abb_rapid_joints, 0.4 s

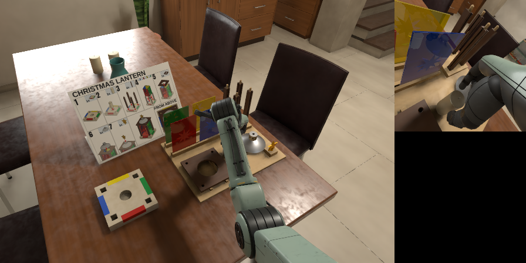R joints 18 40 70 -24 -82 39, 751 -291 103, 0 0 -100, 50 -87 0, 35, tips 19 18 149, 20 93 150, 8 52 90, -13 48 80. Torso joints 580. Base. Camera 200 168 809, 63 -36 -69, -49 -87 1
MoveAbsJ [18.1,40.0,70.4,-24.0,-81.8,39.3], vmax, fine, tool0;
g_MoveTo 35.3;
Set_thumb [19.4,18.3,148.7];
Set_index [19.7,93.2,150.0];
Set_middle [7.8,52.3,89.7];
Set_ring [-13.2,48.4,80.0];
Set_torso [580.0];
Set_base [0.0,0.0,0.0];

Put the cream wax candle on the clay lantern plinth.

MoveAbsJ [18.1,39.1,67.8,-24.3,-78.6,40.8], vmax, fine, tool0;
g_MoveTo 24.7;
Set_thumb [19.5,25.7,148.8];
Set_index [19.8,85.3,150.0];
Set_middle [7.8,52.1,89.8];
Set_ring [-13.2,48.7,79.9];
